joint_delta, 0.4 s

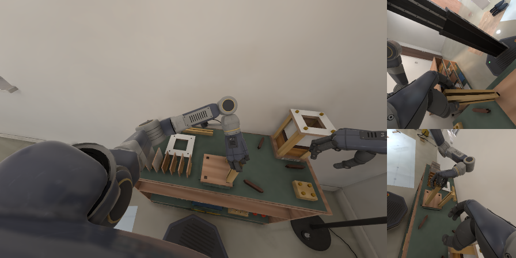R joints 62 74 -54 90 103 -101 -47, 443 -267 387, 0 0 -100, 23 97 0, 44, tips 15 17 124, 24 76 125, 6 76 125, -10 40 66, -21 39 59. L joints 19 61 -67 81 103 -95 -117, 392 -37 263, 9 -48 -87, 97 23 -2, 23, tips 15 -27 124, 24 -65 126, 6 -65 125, -10 -38 59, -22 -42 51. Torso joints 676. Base. Camera 105 30 753, 59 27 -76, 41 -91 0

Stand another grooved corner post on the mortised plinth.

R500501501500501500501500t500500500m500500500r500500499l500500500 L508502486504506509496485t503475492i498515495m499511496r500499500l501501500 B500500500
